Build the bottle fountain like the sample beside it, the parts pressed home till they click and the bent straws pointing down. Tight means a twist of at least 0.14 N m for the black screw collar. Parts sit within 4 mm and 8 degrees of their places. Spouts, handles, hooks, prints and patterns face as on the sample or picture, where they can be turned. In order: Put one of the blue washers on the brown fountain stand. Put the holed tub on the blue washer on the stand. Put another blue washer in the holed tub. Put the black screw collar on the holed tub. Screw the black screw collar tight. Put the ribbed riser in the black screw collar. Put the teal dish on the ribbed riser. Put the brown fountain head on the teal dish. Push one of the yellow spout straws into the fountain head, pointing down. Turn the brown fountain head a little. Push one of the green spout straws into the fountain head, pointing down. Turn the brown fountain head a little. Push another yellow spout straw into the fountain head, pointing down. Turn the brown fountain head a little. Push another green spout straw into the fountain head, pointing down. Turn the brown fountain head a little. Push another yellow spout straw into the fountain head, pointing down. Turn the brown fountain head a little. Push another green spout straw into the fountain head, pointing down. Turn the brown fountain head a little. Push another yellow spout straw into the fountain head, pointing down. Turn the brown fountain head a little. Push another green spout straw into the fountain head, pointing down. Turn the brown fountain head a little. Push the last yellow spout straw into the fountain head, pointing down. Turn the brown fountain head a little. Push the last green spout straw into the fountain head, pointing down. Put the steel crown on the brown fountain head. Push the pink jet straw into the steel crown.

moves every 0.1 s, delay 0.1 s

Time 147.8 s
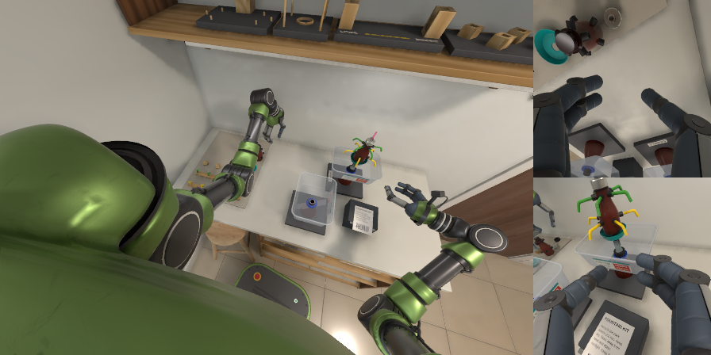C557 R614639328481534592598512516032t500475645i512524647m488524647e576650231 L506660417501599490577506563044t500531646i512470647m488469647e472628330

L454526549505477500500
L454531545505478501500
L456535541505478501500
L461537535505480502500
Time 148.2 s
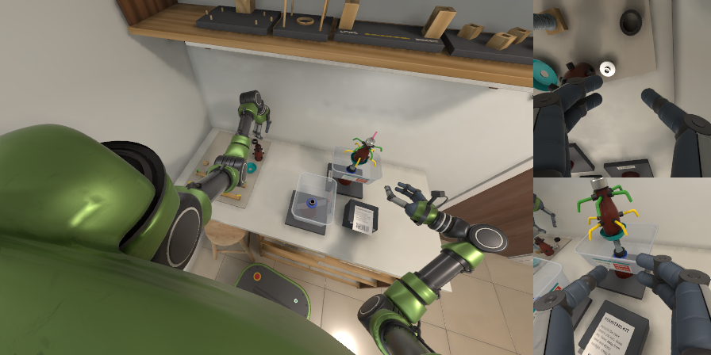C557 R614639328481534592598512516032t500475645i512524647m488524647e576650231 L491669433503600494558503581044t500531646i512470647m488469647e466623336

L467537528505482503500
L477531520504487503500
L485523512503491502500
L493513505
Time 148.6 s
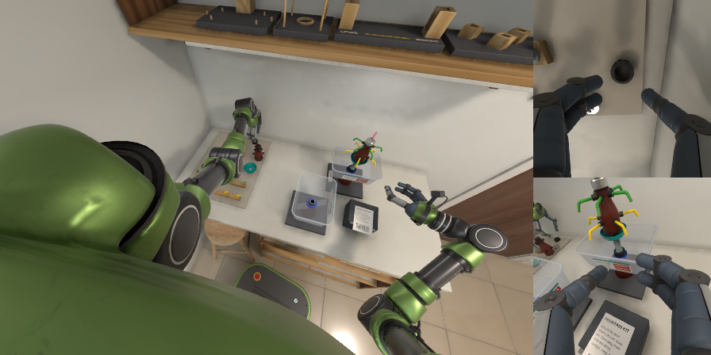C557 R614639328481534592598512516032t500475645i512524647m488524647e576650231 L481681442501600498542501591044t500531646i512470647m488469647e463618341

L497505501502498501500
hold
hold
hold
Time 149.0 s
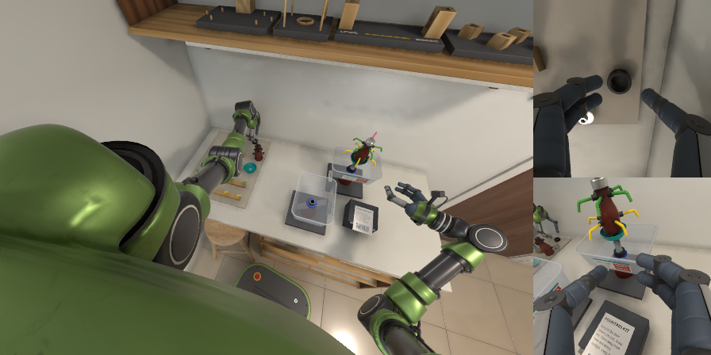C557 R614639328481534592598512516032t500475645i512524647m488524647e576650231 L479683443500600500539500592044t500531646i512470647m488469647e463617342

hold
L500499499
L500501499
L501505498
L501511498
L501518497
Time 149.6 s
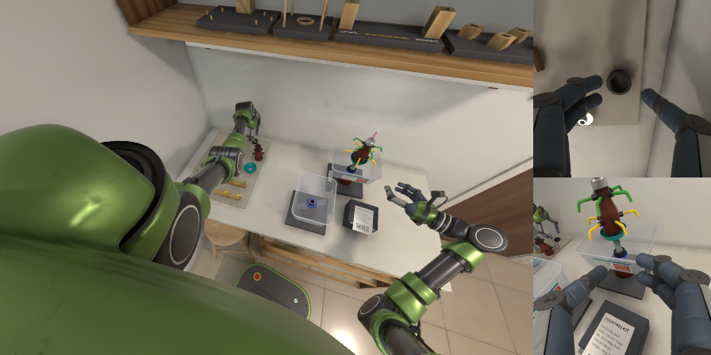C557 R614639328481534592598512516032t500475645i512524647m488524647e576650231 L480684443500600500539500592044t500531646i512470647m488469647e463617342

L501520498
L500517498
L500511498
hold
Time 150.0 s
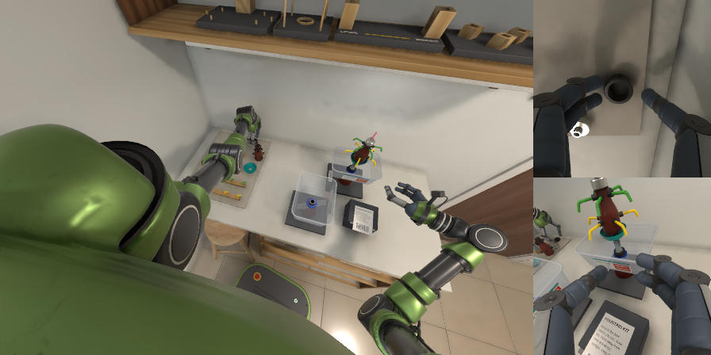C557 R614639328481534592598512516032t500475645i512524647m488524647e576650231 L480691443500600500539500592044t500531646i512470647m488469647e463615343

hold
hold
Lt500495500i500505500m500505500
hold
Lt500495500i500505500m500505500
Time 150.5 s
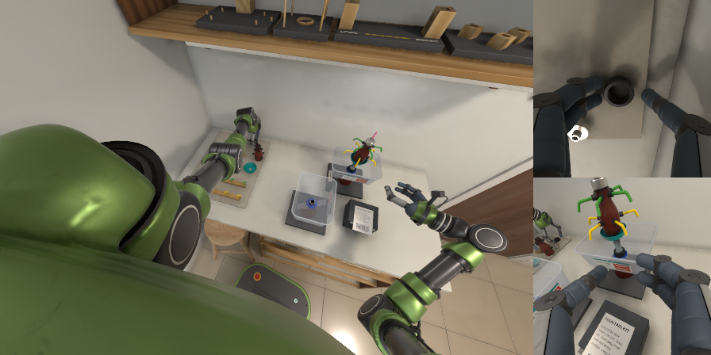C557 R614639328481534592598512516032t500475645i512524647m488524647e576650231 L480692443500600500539500592043t500530646i512470647m488470647e463614343

Lt500495500i500505500m500505500
Lt500495500i500505500m500505500
Lt500495500i500505500m500505500
Lt500499500i500501500m500501500
